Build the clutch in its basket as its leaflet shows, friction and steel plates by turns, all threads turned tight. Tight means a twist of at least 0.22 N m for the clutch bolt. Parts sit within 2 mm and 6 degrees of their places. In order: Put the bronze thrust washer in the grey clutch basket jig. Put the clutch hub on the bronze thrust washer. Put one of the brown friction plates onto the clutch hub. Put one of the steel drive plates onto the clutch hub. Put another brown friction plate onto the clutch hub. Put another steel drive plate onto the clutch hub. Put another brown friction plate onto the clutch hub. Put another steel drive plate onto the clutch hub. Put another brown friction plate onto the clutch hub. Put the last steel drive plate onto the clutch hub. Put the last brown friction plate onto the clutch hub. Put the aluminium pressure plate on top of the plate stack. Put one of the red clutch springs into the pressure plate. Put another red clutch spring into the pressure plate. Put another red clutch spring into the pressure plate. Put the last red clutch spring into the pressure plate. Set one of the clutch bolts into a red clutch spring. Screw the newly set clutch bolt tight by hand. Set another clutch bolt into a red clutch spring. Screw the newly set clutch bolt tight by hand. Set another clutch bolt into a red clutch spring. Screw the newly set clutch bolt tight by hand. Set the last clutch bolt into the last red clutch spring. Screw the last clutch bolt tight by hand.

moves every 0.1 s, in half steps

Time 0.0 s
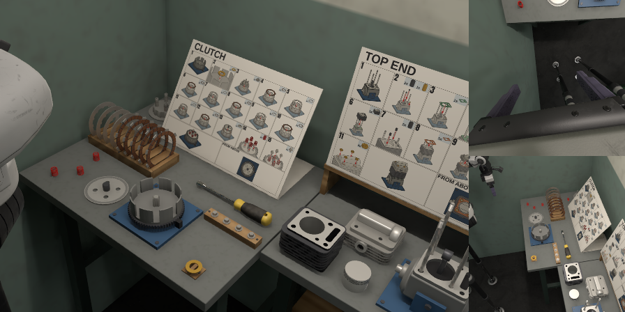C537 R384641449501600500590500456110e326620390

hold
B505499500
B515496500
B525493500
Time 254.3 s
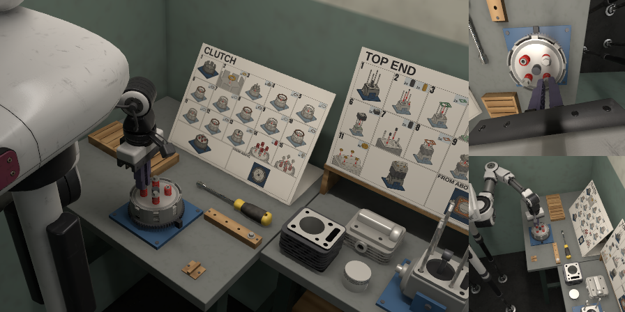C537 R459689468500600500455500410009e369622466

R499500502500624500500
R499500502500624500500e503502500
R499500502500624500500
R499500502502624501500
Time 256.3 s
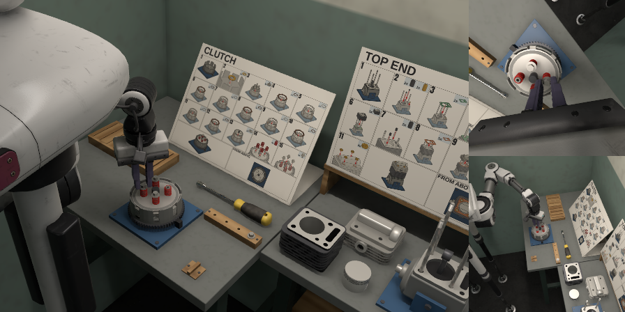C537 R459689469500600500411500454016e369624466

R500500500500380500500
R500500500500380500500e504490501
R500500500500380500500
R500500500500382500500
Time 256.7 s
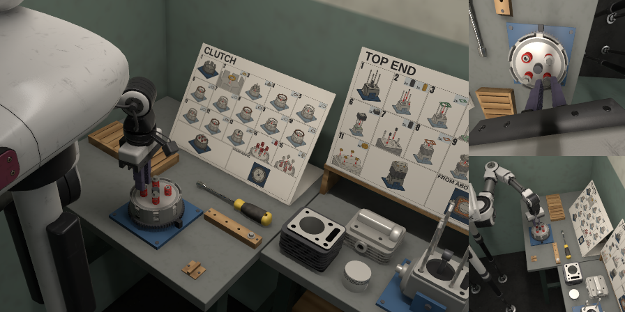C537 R459689469500600500475500403016e370622466

R500500500500382500500e503490500
R500500500500380500500
R500500500500380500500
R500500500500380500500e503488500
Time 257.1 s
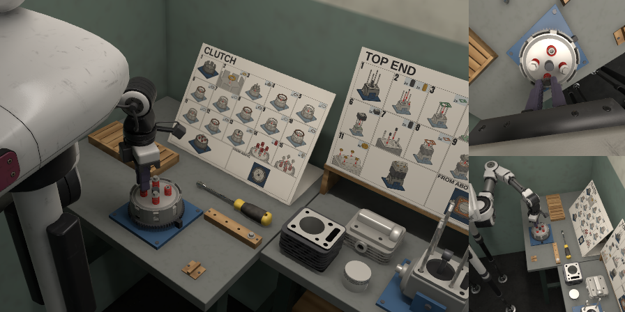C537 R459689469500600500555500417016e370620466

R500500500500380500500
R500500500500382500500
R501500498500382500500e503486500
R500500500500388500484
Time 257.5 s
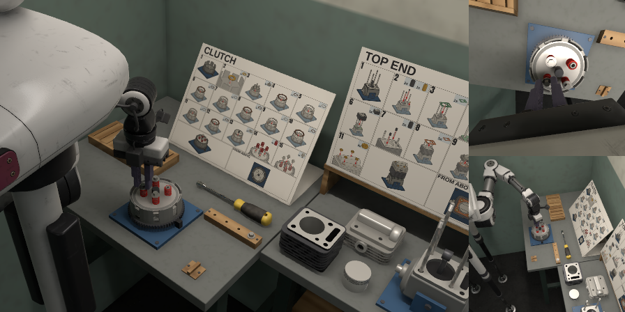C537 R459689469500600500599500485016e370618466

R500500500500426500500
hold
hold
hold
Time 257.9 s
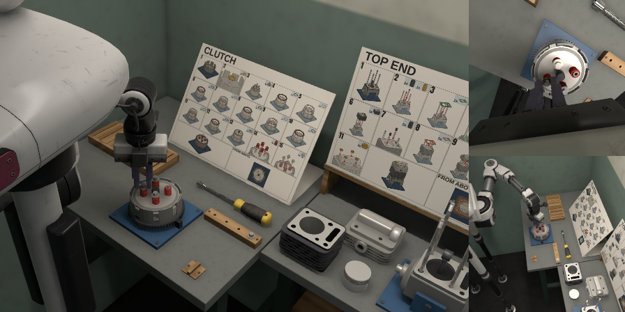C537 R459689469500600500600500507016e370617466

hold
hold
hold
hold
hold
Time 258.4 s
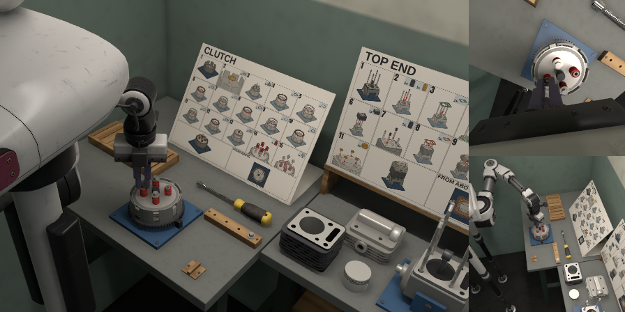C537 R459689469500600500600500507009e370617466

R500500500500548500500
R500500500500596500500e497506500
R500500500500622500500
R500500500500622500500e497508500
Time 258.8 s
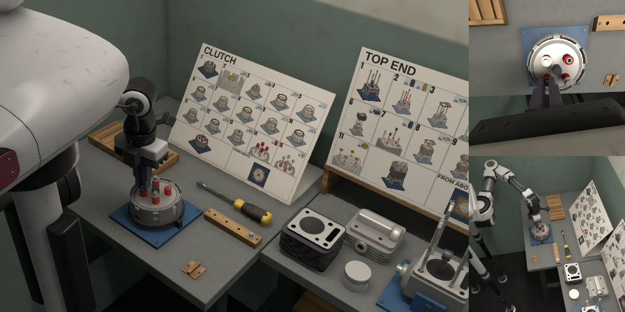C537 R459689469500600500589500455009e370618466

R500500500500624500500
R500500500500624500500e497508500
R500500500500624500500
R497500500500624500500e498508499
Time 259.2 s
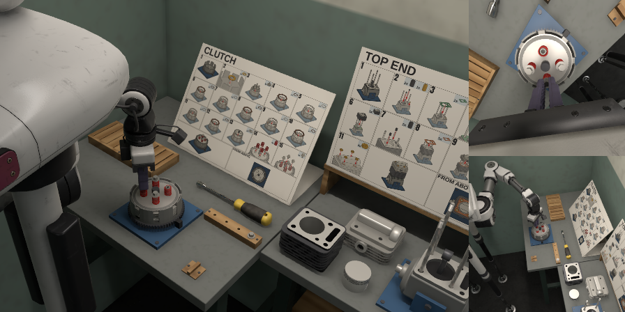C537 R460689468500600500513500401009e370621466

R499500502500624500500
R499500502502624501500e497508500
R499504502502624501500
R499508502502624501500e499508502
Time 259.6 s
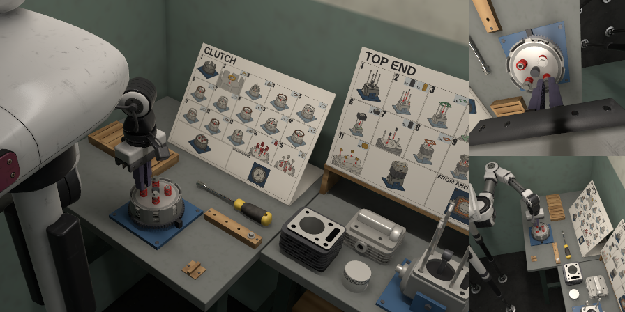C537 R459689468500600500433500426009e369623466

R499512502500624500500e500506500
R499516502500624500500e500508500
R500520503500624500500e502512501
R500524503500624500500e503516502
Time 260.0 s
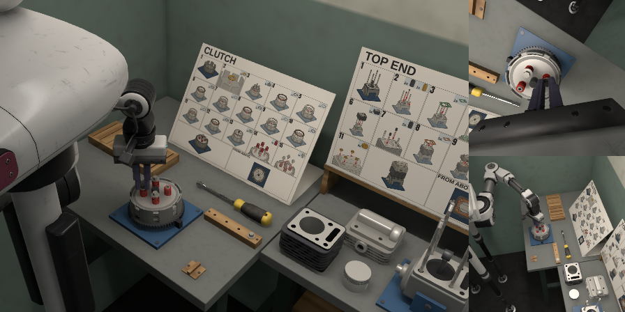C537 R459690468500600501400500504009e369624466

R500526503500624500500e502516501
R500528503499622502500e502516504
R502530504499620502500e504514505
R503530502499614502500e504508505
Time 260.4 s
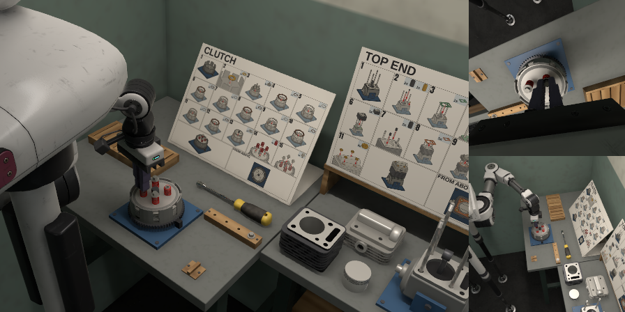C537 R459690468500600501436500577009e369625466

R503528502499604502500
R503528502499590502500
R502530501499558502500
R502530501
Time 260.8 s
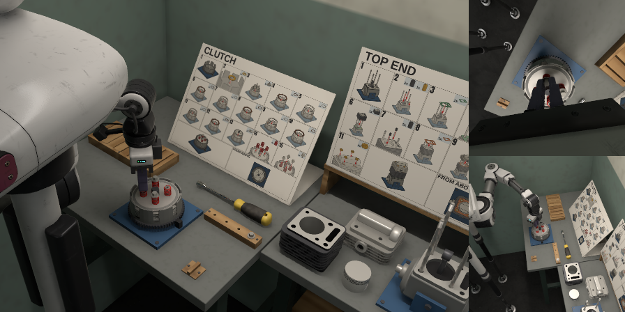C537 R459690468500600501482499598010e369625466

hold
hold
R502514501498478499500
R500502500498460499510
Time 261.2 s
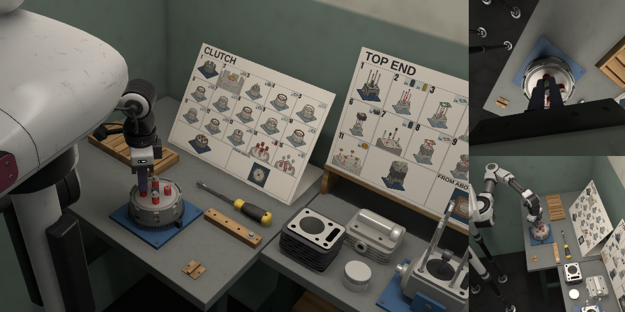C537 R459690468500600501475500597010e369625466

R500498500500464500506
hold
R499500502
hold
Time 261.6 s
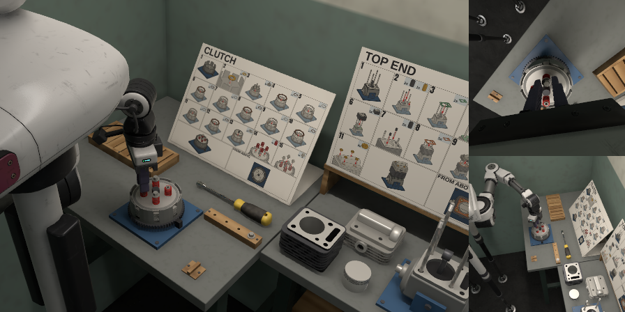C537 R459690469500600501464499593016e369625466

hold
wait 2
R500490500e498490499
R503478500500498500500e504482501
R512468497500486500503e510476507
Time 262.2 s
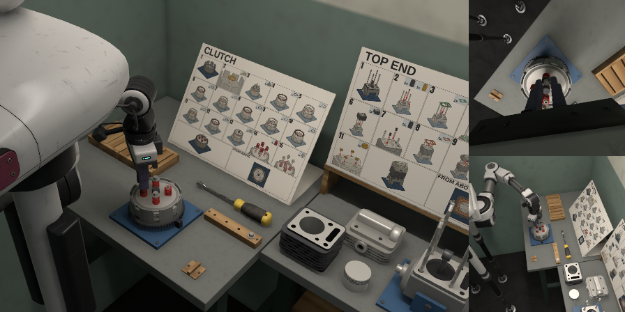C537 R459688469500600501463499593016e369623466

R525468493500472500500
R543478489500448500500
R560492484500428500500e565476547
R574508479500412500503e584478555
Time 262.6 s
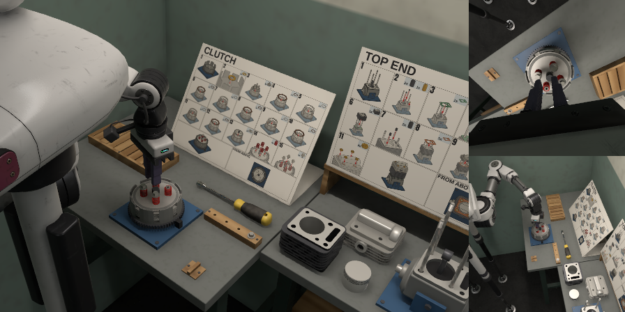C537 R467683466500600501435499576019e378618472

R580518478500404500500e594484555
R582524478500400500500e596490552
R584522476500400500500e598492546
R584522476501398498500e600500539
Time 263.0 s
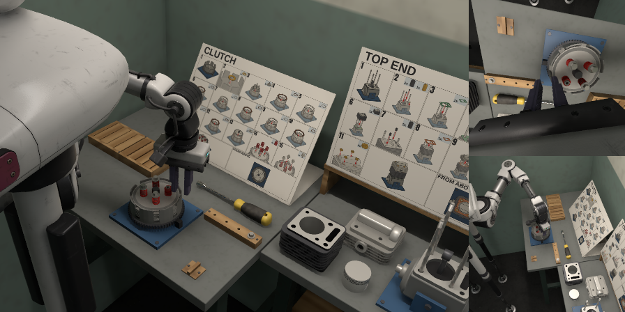C537 R484687462499600500402499518019e398615483

R584522476501398498500e600502532
R584522476501398498500e600500525
R584522476500400500500e598506521
R584522476500400500500e597510516
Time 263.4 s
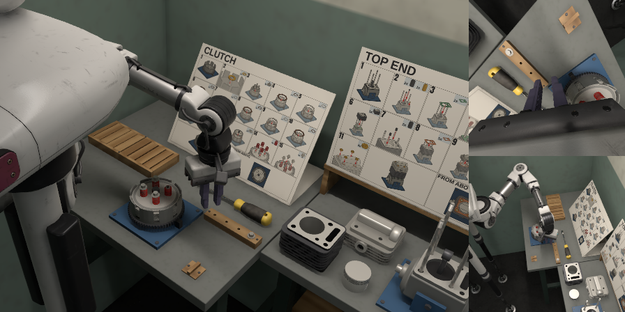C537 R501692457499600500414499449019e419616488

R582522478501400498500e595508509
R580526478501404498500e588512504
R574526479501410498500e582512499
R557530482500430500500e566514498
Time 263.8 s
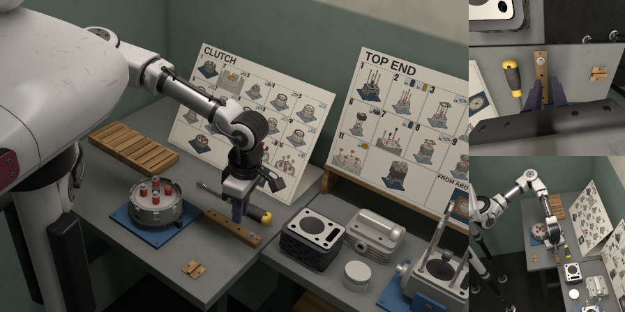C537 R517697452500600500464500407019e437618489

R540530489500450500500
R521526495500472500500
R508520499
R503510500500498497500
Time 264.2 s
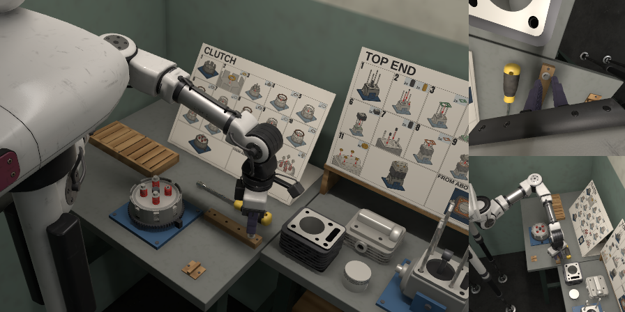C537 R523702451499600500487500401019e444621489

hold
hold
R499504502500500500497
R499510502
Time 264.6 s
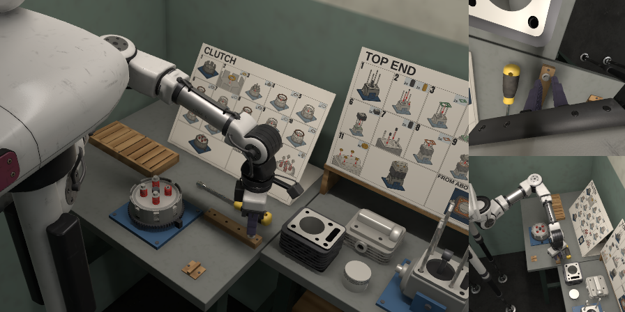C537 R523703451500600500487500401019e444622489

R499516502
R502520501502500501500
R502518501
R500514500
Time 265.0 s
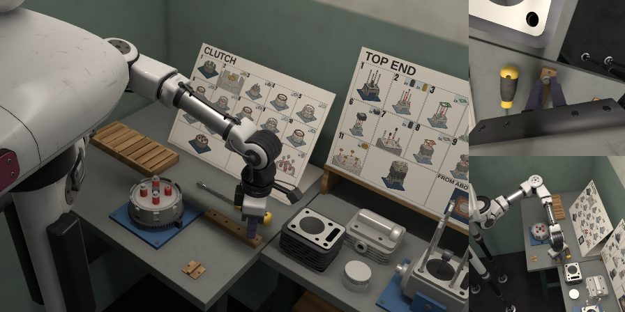C537 R523706451500600500487500401016e445624489

hold
hold
R500500500
R500500500500500500484
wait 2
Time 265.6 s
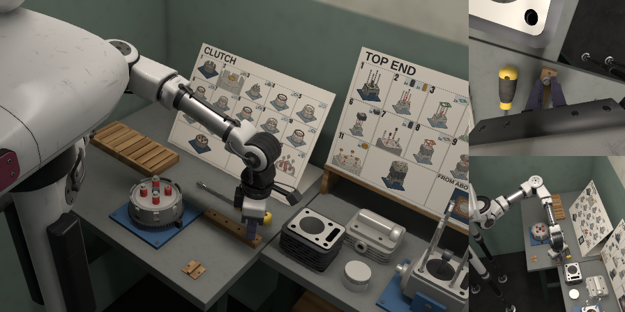C537 R523707451500600500487500401016e445624489

hold
hold
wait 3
R500498500
R500494500
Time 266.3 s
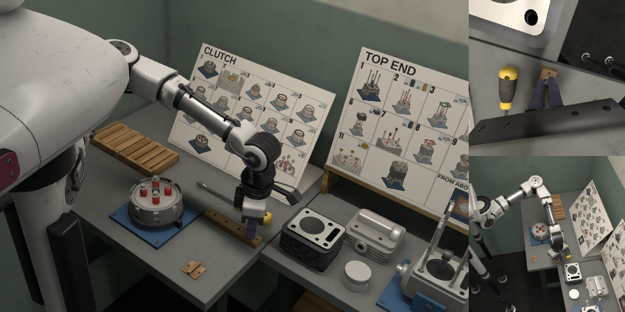C537 R523707451500600500487500401009e445624489

R500486500
R499480502500498500500
R492476504500486500500e484480501
R481474509500470500500e474478501
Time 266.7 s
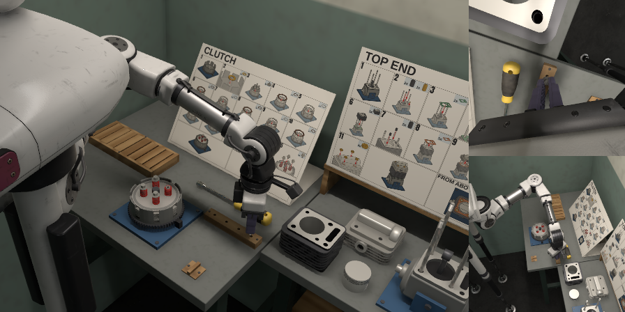C537 R522703452500600500494500400009e443622489

R466472513500446500500e463476500
R453474518500424500500e442476502
R442476522500408500500e434476499
R436476523499402502500e426474496
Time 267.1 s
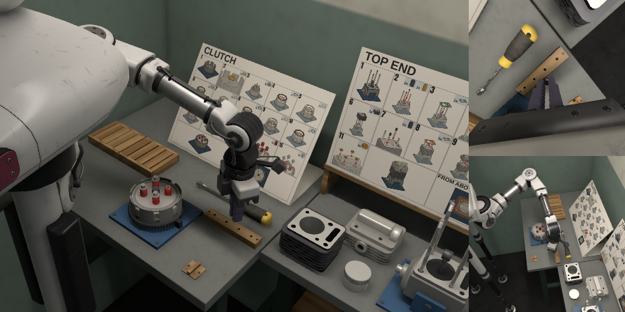C537 R512697456500600500546500411009e433617489

R436474523499398502500e424470492
R435474525499396502500e425472488
R435474525500396500500e423470484
R435476525500396500500e424470480
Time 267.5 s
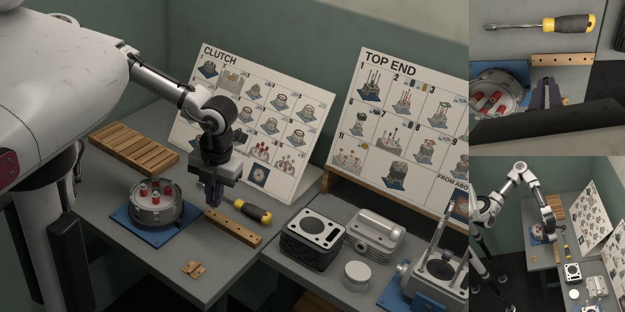C537 R499692461500600500594500465009e417611487

R435476525499396502500e424468475
R435476525499396502500e426468469
R436474523500396503500e421490473
R436476523502398501500e419504472
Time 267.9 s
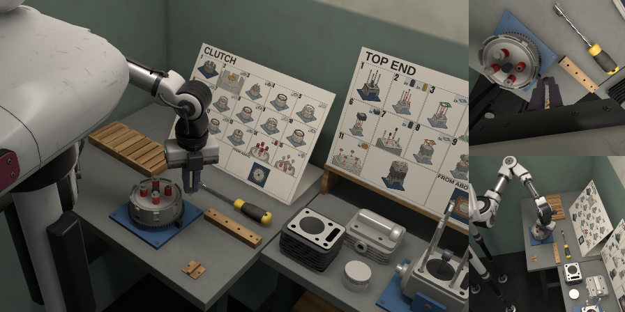C537 R486687466500600500593500537009e401606482

R441478524500402500500e424498468
R444484524500410500500
R454492519500428503500
R469502512499448502500
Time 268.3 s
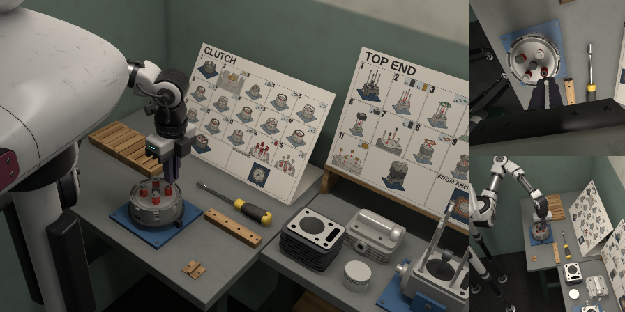C537 R475684470500600500558500581009e388605475

R485510507500472500500
R493512503500488500500
hold
hold
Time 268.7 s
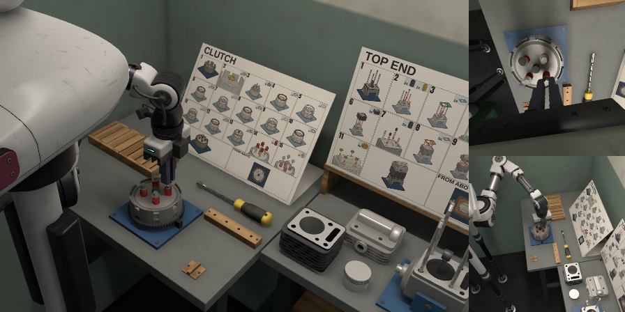C537 R474686470500600499550501586009e386605474

hold
R500504500
R500506500503500500500
R502510501
R502512501
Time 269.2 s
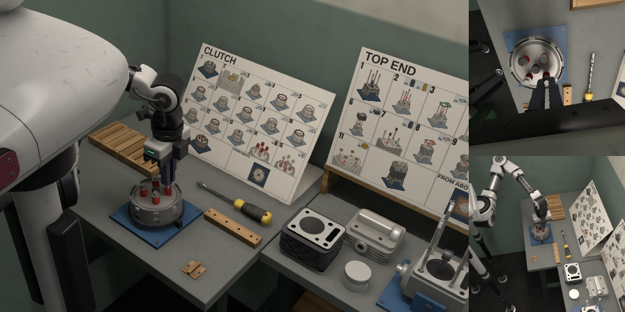C537 R474687470500600500551500586009e386605474

R502512501
R500510500
hold
hold
